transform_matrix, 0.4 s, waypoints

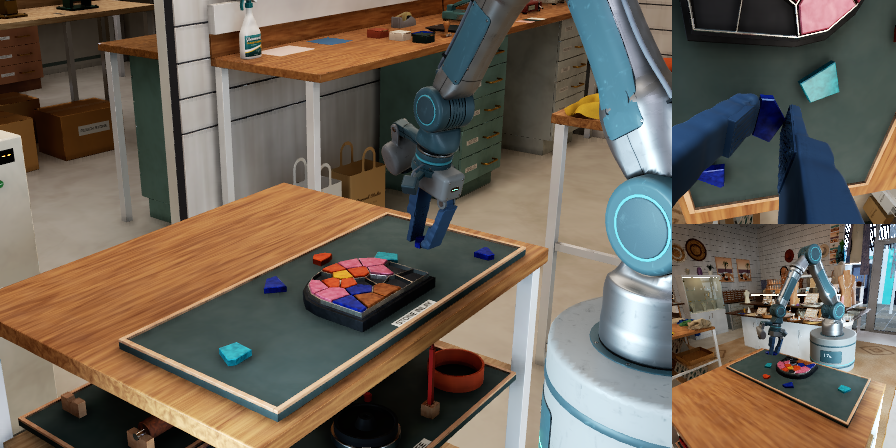R 434 -335 952, 18 -15 -97, 81 -53 23, 23. Base. Camera 134 1071 1516, 29 -89 -35, -95 -30 -1
matrix: 0.553 0.813 0.182 0.434 0.833 -0.533 -0.147 -0.335 -0.023 0.233 -0.972 0.952; gripper: 0.023
base: 0.000 0.000 0.000

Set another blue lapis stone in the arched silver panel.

matrix: -0.249 0.942 0.226 0.468 0.969 0.244 0.051 -0.242 -0.007 0.232 -0.973 0.952; gripper: 0.013
